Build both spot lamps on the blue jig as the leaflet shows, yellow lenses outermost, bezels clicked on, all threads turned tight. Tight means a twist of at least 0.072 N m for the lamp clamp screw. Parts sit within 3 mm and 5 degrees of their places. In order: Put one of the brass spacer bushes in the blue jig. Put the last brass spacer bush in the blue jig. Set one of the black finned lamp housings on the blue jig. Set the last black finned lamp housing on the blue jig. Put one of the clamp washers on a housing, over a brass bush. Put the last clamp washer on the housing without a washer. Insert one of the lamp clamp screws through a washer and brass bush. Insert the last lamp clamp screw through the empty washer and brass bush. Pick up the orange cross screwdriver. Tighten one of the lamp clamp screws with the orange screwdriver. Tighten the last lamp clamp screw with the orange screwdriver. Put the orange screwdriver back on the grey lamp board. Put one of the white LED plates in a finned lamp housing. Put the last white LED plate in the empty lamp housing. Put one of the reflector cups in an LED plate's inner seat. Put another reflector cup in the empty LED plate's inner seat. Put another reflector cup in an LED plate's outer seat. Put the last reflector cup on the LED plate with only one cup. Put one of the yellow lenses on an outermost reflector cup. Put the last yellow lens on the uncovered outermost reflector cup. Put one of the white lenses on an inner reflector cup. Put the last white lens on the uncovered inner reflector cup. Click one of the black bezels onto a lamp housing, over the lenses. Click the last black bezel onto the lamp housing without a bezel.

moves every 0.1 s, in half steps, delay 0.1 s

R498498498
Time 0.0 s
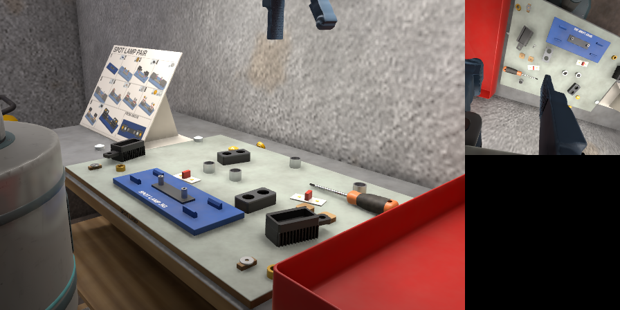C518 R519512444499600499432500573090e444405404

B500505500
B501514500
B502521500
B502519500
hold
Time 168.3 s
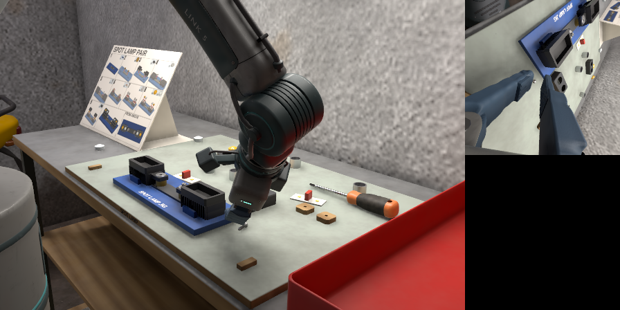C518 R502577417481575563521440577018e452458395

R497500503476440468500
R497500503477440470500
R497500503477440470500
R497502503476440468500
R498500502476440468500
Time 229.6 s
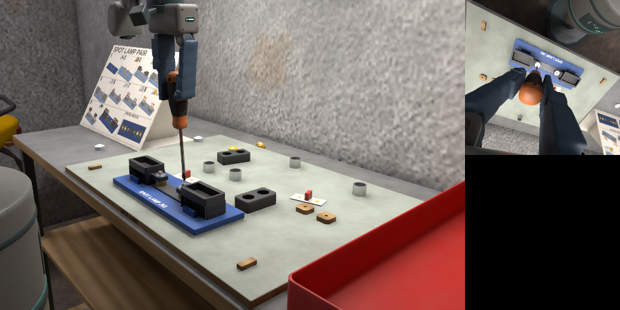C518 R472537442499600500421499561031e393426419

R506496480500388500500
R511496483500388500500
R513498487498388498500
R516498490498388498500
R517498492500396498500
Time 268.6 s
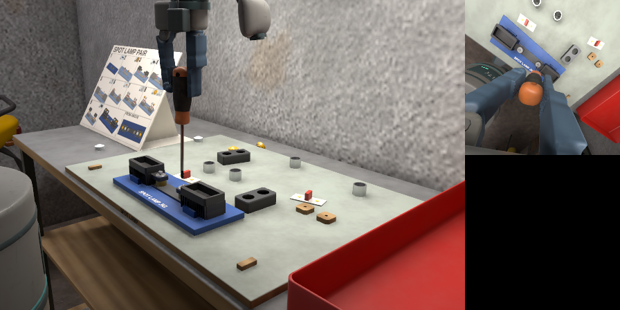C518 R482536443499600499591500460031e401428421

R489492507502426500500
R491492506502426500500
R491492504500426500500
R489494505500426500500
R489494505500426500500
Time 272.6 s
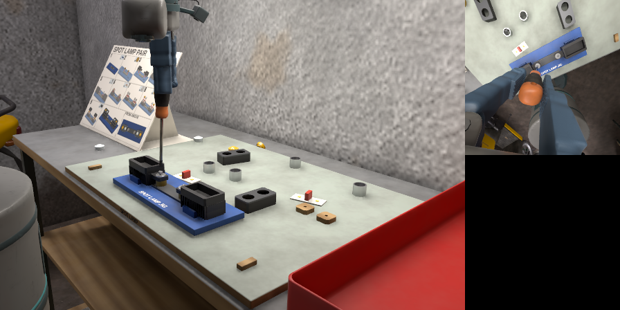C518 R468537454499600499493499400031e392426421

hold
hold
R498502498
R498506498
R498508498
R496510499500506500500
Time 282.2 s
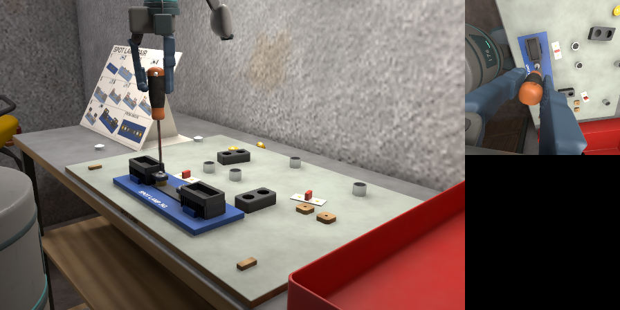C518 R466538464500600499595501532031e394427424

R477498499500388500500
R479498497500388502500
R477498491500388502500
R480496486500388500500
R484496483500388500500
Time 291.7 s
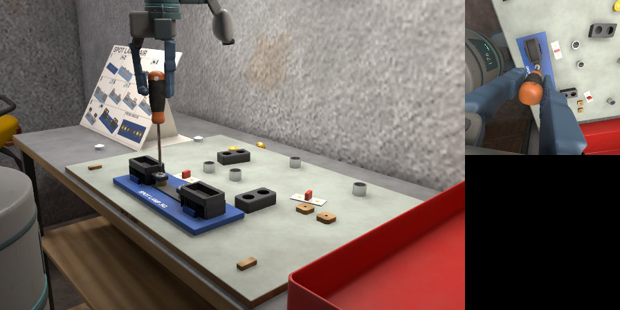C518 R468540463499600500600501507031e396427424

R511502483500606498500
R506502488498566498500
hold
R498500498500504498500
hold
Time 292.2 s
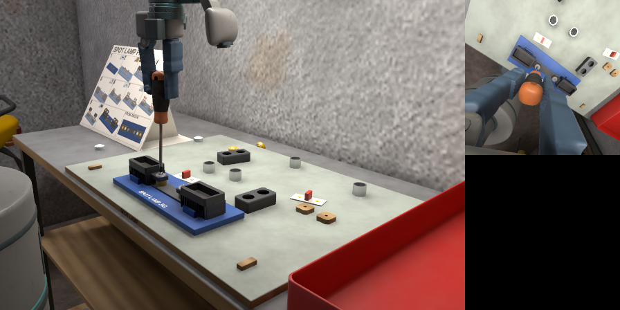C518 R470540460499600499585500447031e397427424

hold
R498494500500498498500
R498488502500488498500
R494486508500452500500
R489490513500414500500
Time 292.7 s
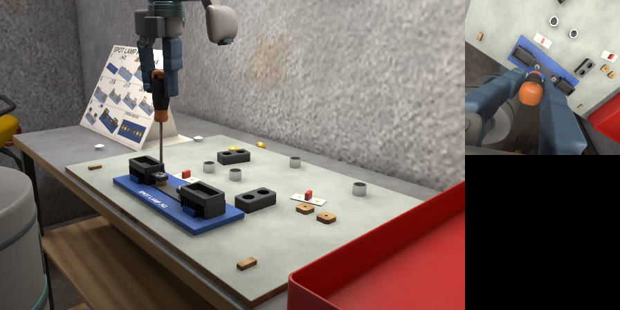C518 R470539461500600499589500454031e396427424

R485496516500396500500
R480498513500390500500
R477498509502388500500
R476496503502390502500
R477496499500390502500
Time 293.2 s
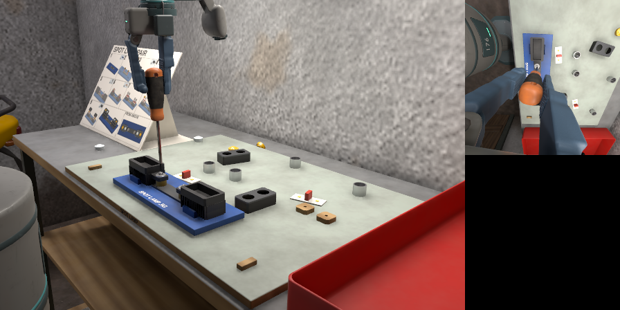C518 R465538464500600499586500551031e393427424

R476498495500388500500
R477498491500388500500
R480496486500388500500
R484498483500388502500
R487498480498388502500
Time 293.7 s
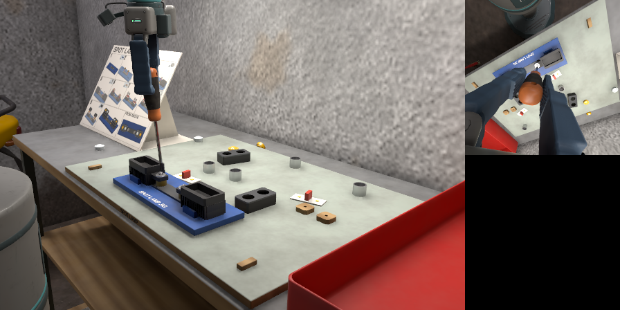C518 R460538462500600500497500600031e389426421

R493498479498388500500
R497498476500388500500
R501498477500388500500
R505496478498388500500
R510498481498388498500
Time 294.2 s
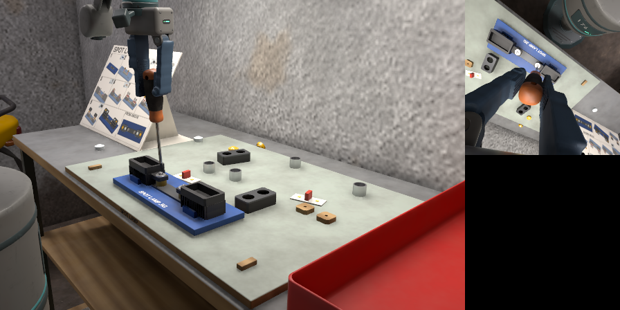C518 R459538456499600500411499545031e386426419

R513498483500388498500
R515498486500388500500
R518496490500388500500
R520498496498386498500
R518500500500394498500
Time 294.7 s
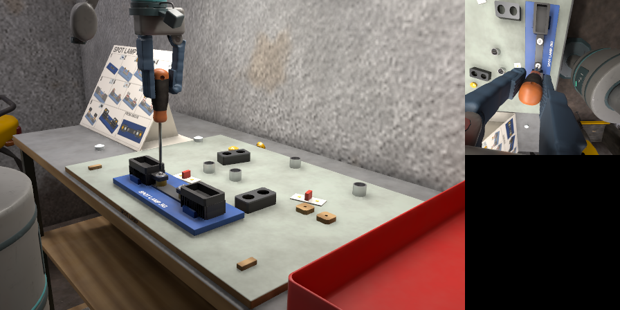C518 R464538453499600500417499444031e389426420

R511502502500436500500
R502504500500478498500
R498504498
R496504499502508500500
R489504498502548500500
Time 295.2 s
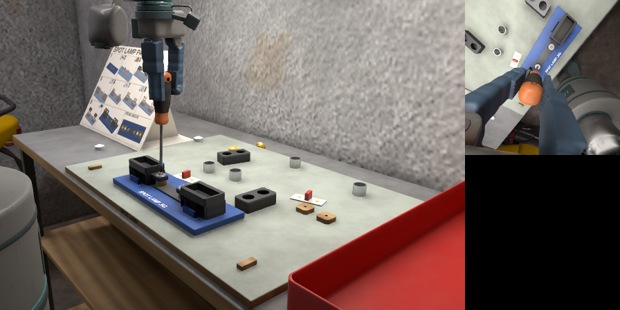C518 R466540453499600499446499416031e391426421

R482504500500590500500
R476504503502608498500
R477504507502612500500
R480504513502614500500
R483504516502614500500
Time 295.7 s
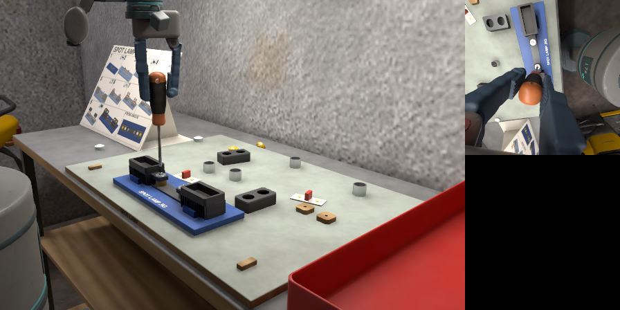C518 R461540454499600499401499488031e388426420

R487504517504614499500
R490504521503614497500
R497504521503612497500
R501504522503612497500
R507504521503614497500
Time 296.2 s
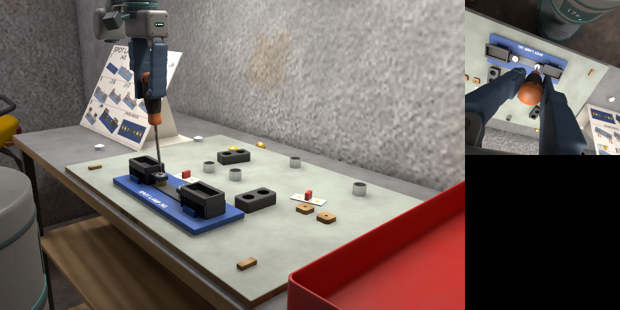C518 R458540460499600498450501587031e388426421

R510504518502614498500
R514504515502612498500
R515504513501612496500
R516502509501614496500
R519502504501614496500
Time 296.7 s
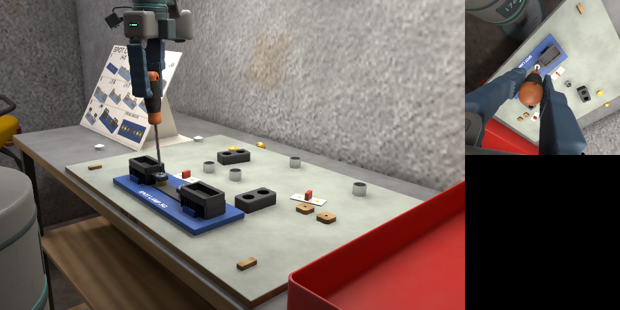C518 R462540464499600499552502585031e393426423

R520502500502614498500
R521502495500612498500
R519502492500612498500
R516502488500614498500
R513500483500614498500
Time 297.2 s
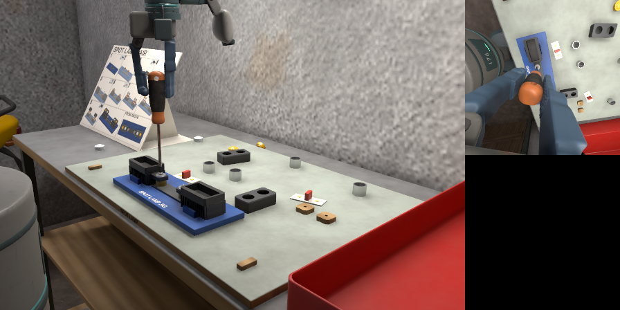C518 R468540463499600499600501506031e396427425

R510500481500606498500
R504500489500566498500
hold
R498500500
hold
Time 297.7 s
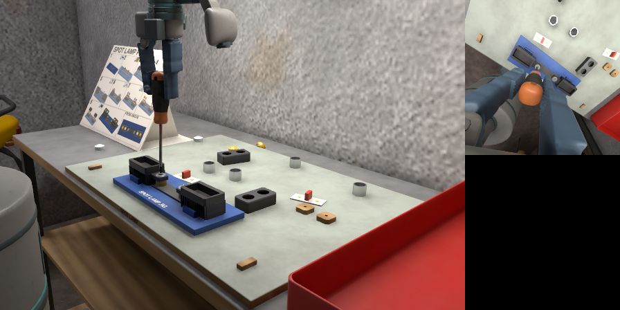C518 R470540460499600499585500448031e397427424

hold
R498494500
R497488503500488498500
R494486508500452498500
R489490513500414500500
R485496514500394502500
R480498513502390502500
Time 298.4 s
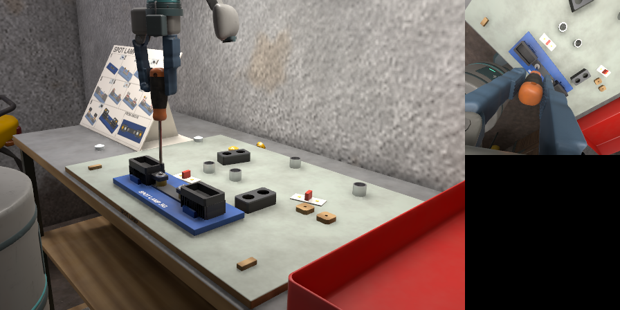C518 R469538462500600499598500481031e395427424

R477498509502390500500
R476496503502388500500
R477496499500388500500
R476498495500388500500
R477498491500388500500
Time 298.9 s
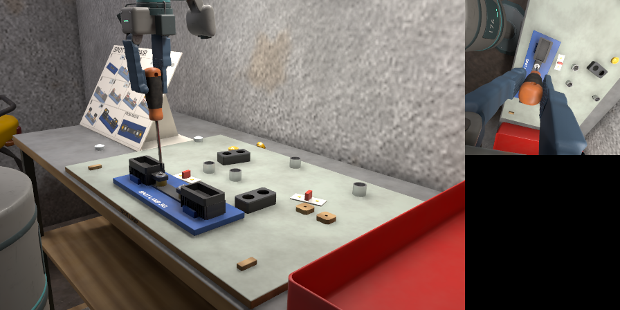C518 R463538464500600500565500576031e392426423

R480496486500388502500
R483498481498388502500
R489498480498388500500
R493498479500388500500
R497498476500388500500
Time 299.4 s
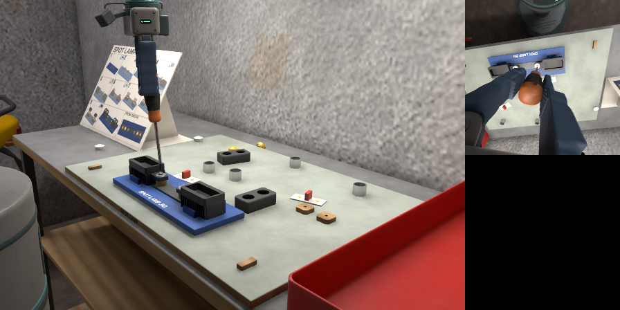C518 R459538460500600500464500593031e387426420

R501498477498388500500
R505496478498388500500
R510498481500388500500
R515498484500388500500
R518498488500388498500
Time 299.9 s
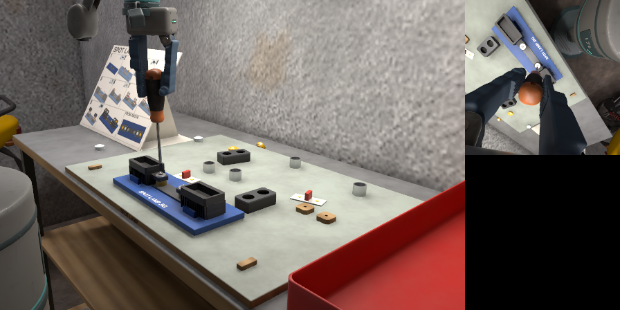C518 R460538455499600500401499514031e387426419

R519498492500388498500
R518498496500388498500
R518498498500396498500
R512502499500436498500
R502504500500478498500
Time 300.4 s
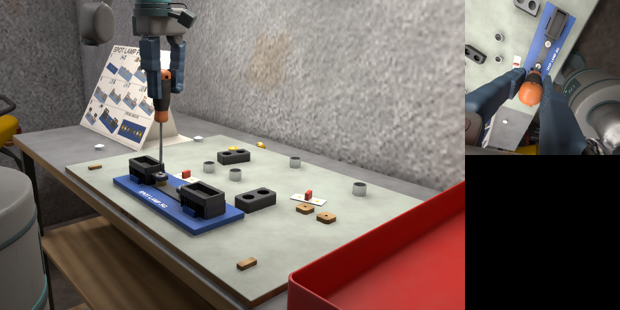C518 R465539453499600500438499421031e391426421

R496504501500496498500
R494506499500506500500
R489506498500544500500
R481508498500582500500
R478508501500600500500
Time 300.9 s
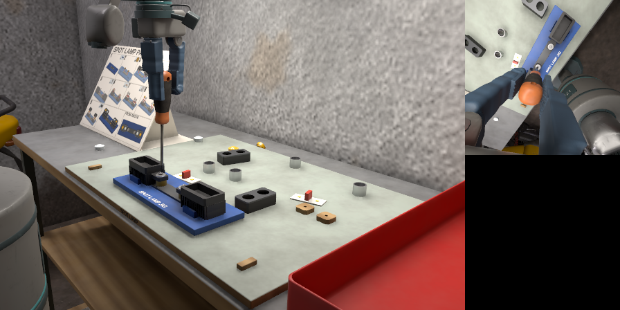C518 R465539453500600499436499423031e391426421

R479508505500604502500
R479508507502604502500
R482508510502604502500
R485508514502604502500
R487508517500602502500
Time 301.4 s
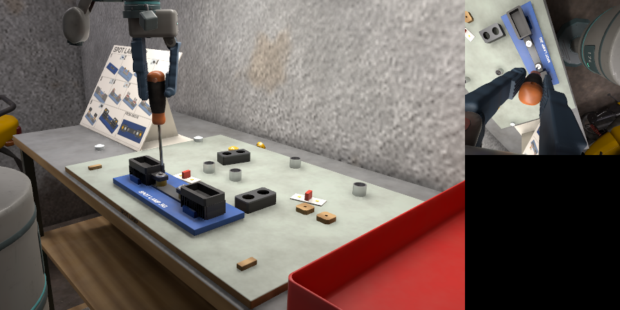C518 R460539455500600499402500518031e387426419

R490508519500602500500
R494508518502600500500
R497508513502580502500
R498508509502558502500
R499508506502548502500
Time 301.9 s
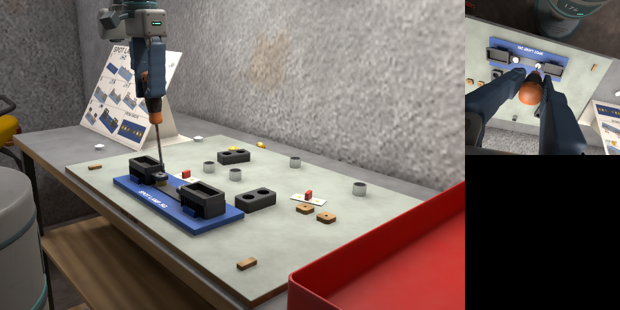C518 R459539459500600499444501583031e388426420

R499508506502546502500
R500508508502546502500
R500508508500546500500
R501508506502546500500
R503506505502548502500
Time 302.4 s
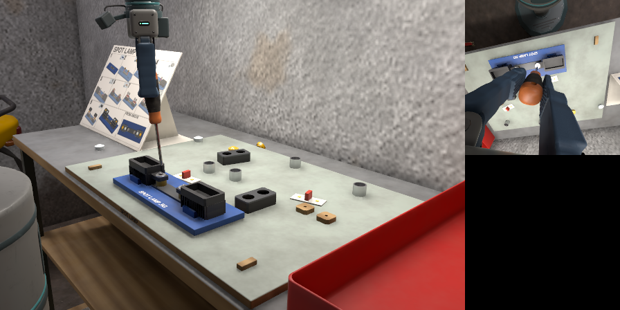C518 R460539462501600498489502599031e389426421

R503506505502548502500
R503508505502546502500
R503508503502546500500
R505508503502546500500
R505508503502546502500
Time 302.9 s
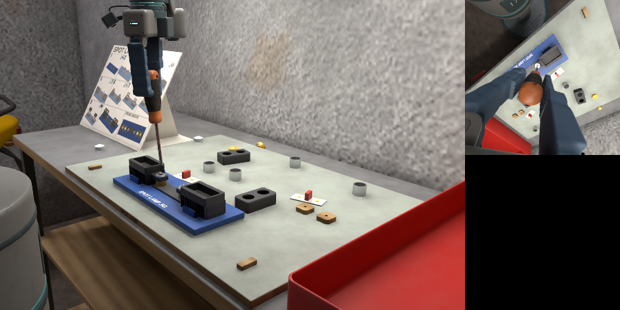C518 R461539464501600499532501595031e391426423

R507508503502546502500
R504508501502546500500
R504508501502546500500
R506508499502546500500
R506508499502548502500
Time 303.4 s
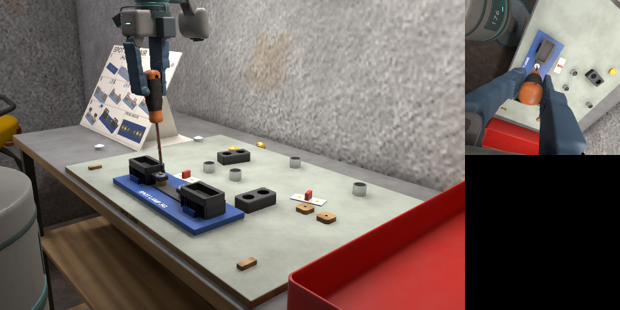C518 R464539464500600498568501573031e393426424

R506508499502548500500
R505508497502546500500
R505508497502546500500
R505508497502544500500
R502508498500528500500
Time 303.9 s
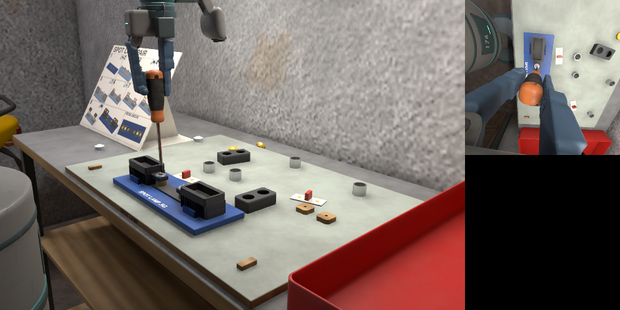C518 R466539464500600499591500542031e394427424

hold
hold
R495498497
R496490499502494500500
R488488501500454502500
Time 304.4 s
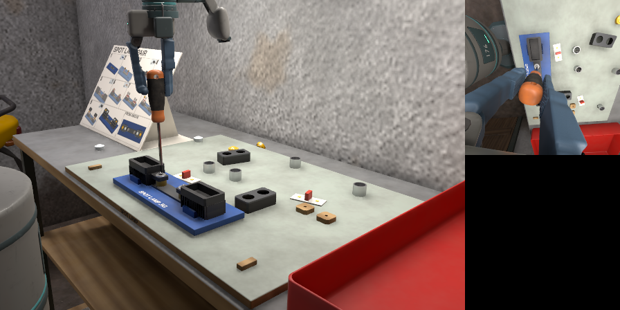C518 R466539464500600499595500531031e395427424

R480490500500410500500
R477496499500392500500
R476496495500388502500
R479498490500388502500
R482498486500388500500
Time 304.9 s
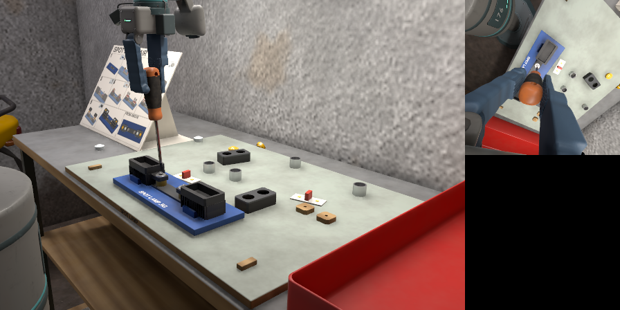C518 R462538464500600499546501589031e391426422

R483498481500388500500
R487498480500388502500
R493496479498388502500
R497498476498388500500
R501498477500388500500
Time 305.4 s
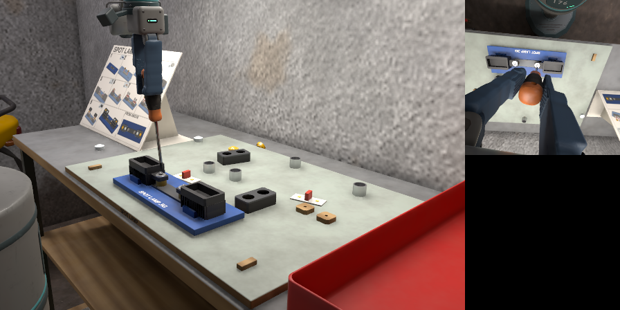C518 R459538459499600500445500583031e387426420

R505498478500388500500
R510498481498388498500
R515498484500388498500
R516496488500388500500
R519498492498388500500
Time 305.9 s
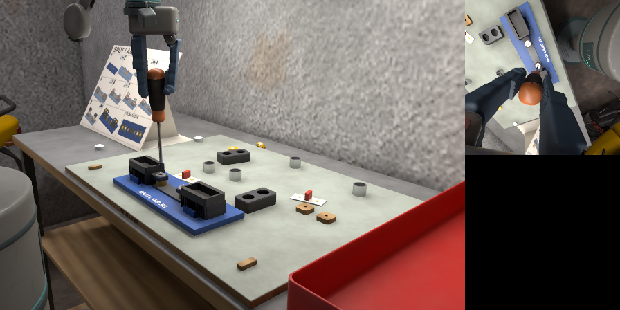C518 R462538454499600500402499481031e388426419

R520500496498388498500
R518500500500396498500
R510500500502436498500
R502498500502478498500
hold
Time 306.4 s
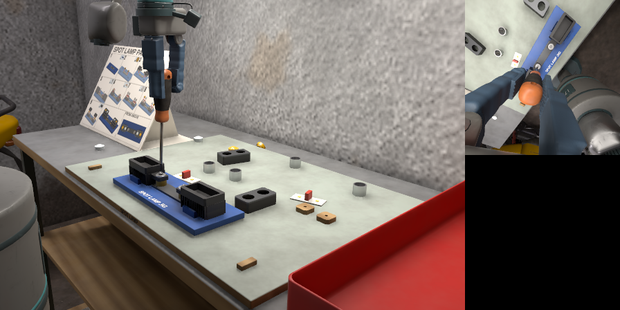C518 R466539453499600499446499416031e391426421

R496498501500498500500
hold
hold
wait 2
R498498498
R498502498
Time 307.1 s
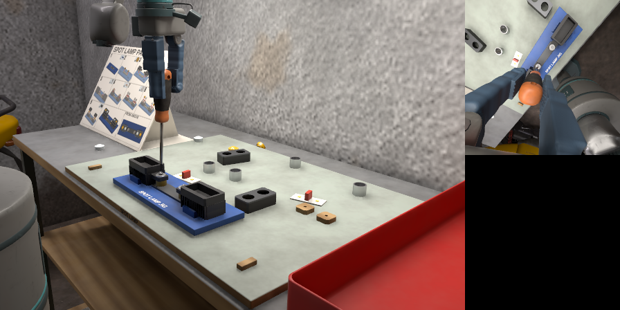C518 R466539453500600500448499415031e391426421

R498504498
R498504498
R496504499500506500500
R489504498500542500500
R484502500502580500500
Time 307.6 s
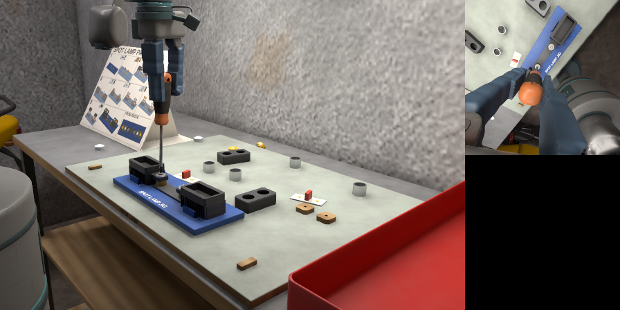C518 R466540453499600499443499418031e391426421

R480502500502596500500
R479502505502600500500
R479502509502600500500
R482502512502600500500
R487502515502600500500
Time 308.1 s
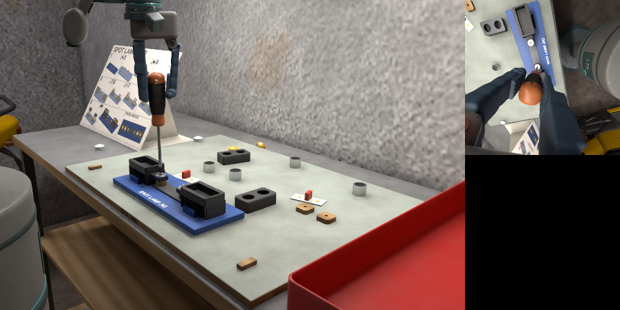C518 R460540454500600499400500495031e388426420

R489502517502600500500
R492502518504600499500
R494502518504598499500
R497502515503578497500
R499502513502556498500
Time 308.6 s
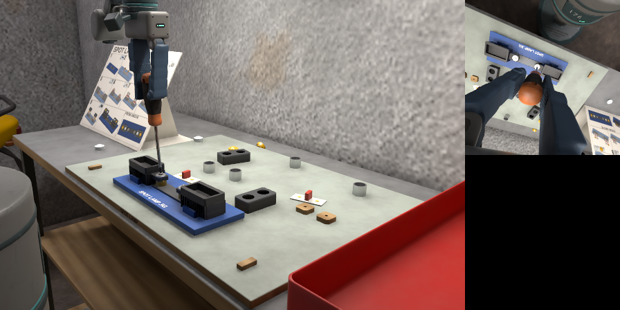C518 R458540459499600498436501577031e388426420

R502502510504548499500
R502502508504546499500
R502502510502546500500
R502502510502546498500
R504502507502546498500
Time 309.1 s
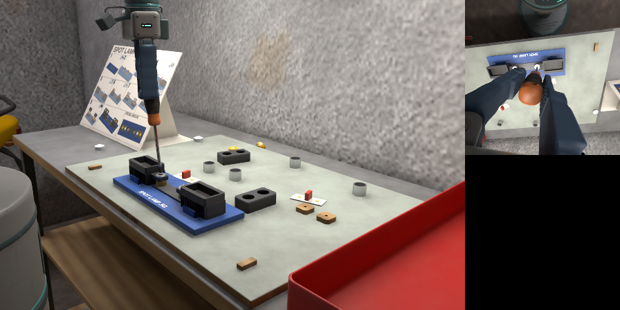C518 R459540461499600498476501597031e389426421

R506502507503546497500
R506502507502546500500
R506502507502546498500
R506502507502546498500
R507500505503546497500
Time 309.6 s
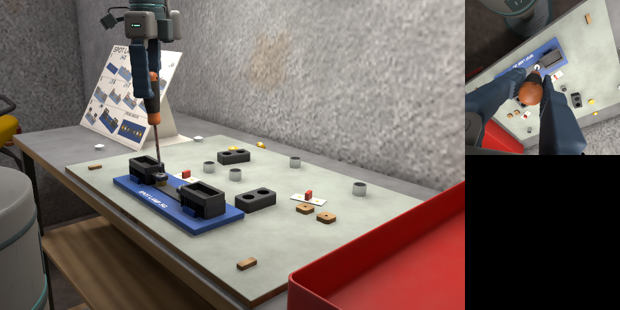C518 R460540463499600498519502598031e391426422

R509500504502546500500
R509500502502546498500
R507500503502546498500
R509500502502546498500
R509500502502546498500
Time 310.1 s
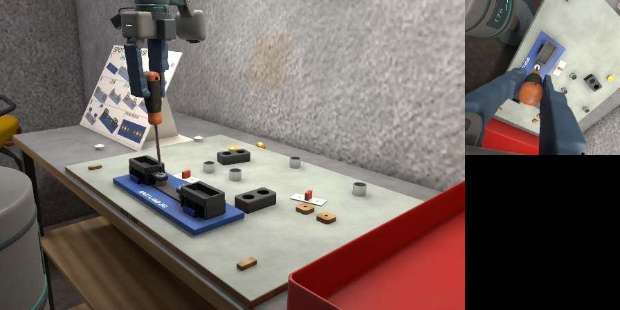C518 R463540464499600499559501581031e393426424

R508500500502546498500
R508500498502546498500
R508500498502546498500
R508500498502546498500
R508500498500548498500
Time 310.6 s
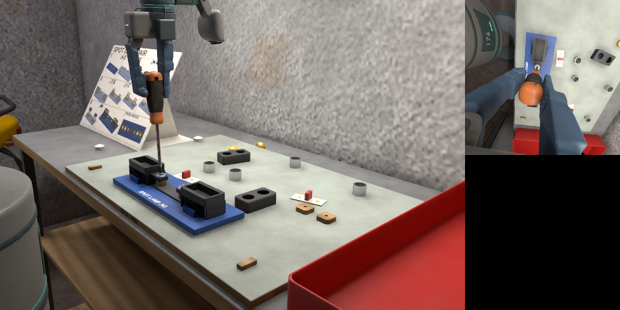C518 R465540464499600499588501548031e395427424

R507500496500548498500
R507500496502546498500
R507500494502546498500
R507500494500546498500
R507500494500546498500
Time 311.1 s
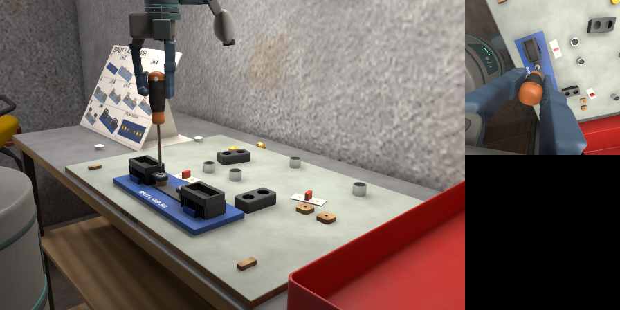C518 R468540463499600499600501506031e396427425

R505500493500546498500
R504500491502548498500
R504500491502548498500
R504500491500546498500
R503500493500542500500
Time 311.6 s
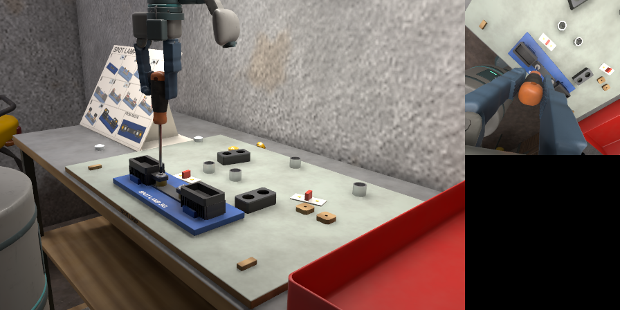C518 R469540461499600499593501463031e397427424

R501500496500528498500
hold
hold
hold
R498494500502498500500
R496488501502488500500
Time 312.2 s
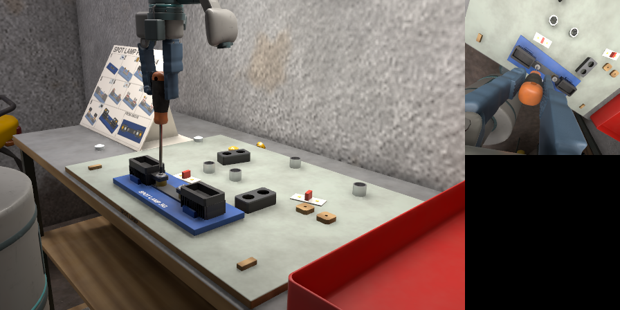C518 R470540461499600499585500448031e397427425

R494486508502456498500
R489490513500422498500
R485496514500404500500
R484498512500404500500
R487498507500428500500
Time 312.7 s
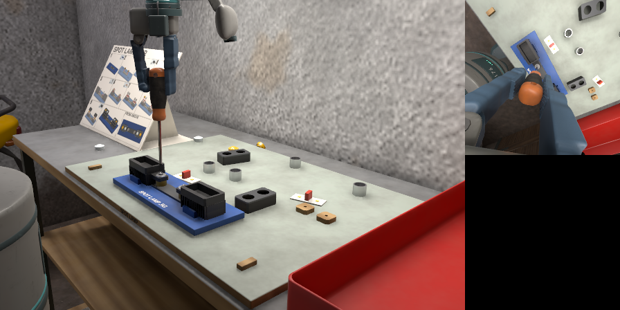C518 R468539463500600499600500506031e395427424

R488496503500454500500
R492496502502464502500
R492496502500466502500
R492498500500466500500
R490498500500462500500
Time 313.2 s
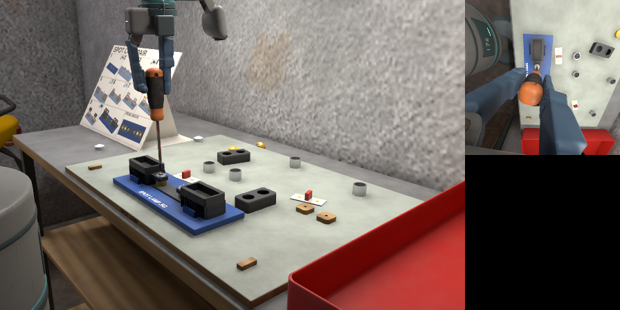C518 R465538464499600499589501545031e394427424

R485496499500438500500
R481498498500412500500
R478498495500400500500
R479498490500398500500
R482496486500398500500
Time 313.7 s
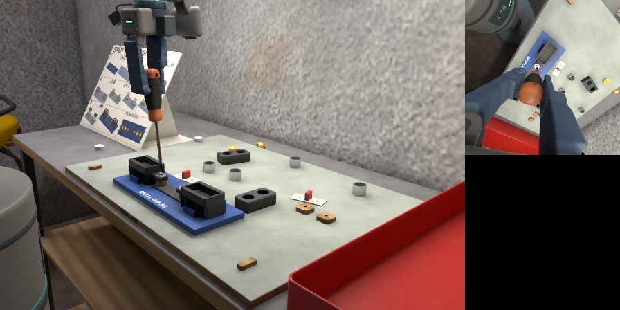C518 R461539464500600499532501595031e390426422

R483498481500398502500
R489498480500398502500
R494498481500398500500
R495498479498396500500
R498500480498404500500
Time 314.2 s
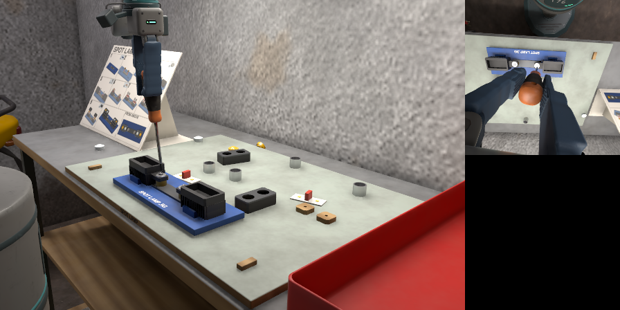C518 R459539460500600500448499585031e387426420

R499502488500440500500
R499504496
R500504498
R498506500500502498500
R498506502500518498500
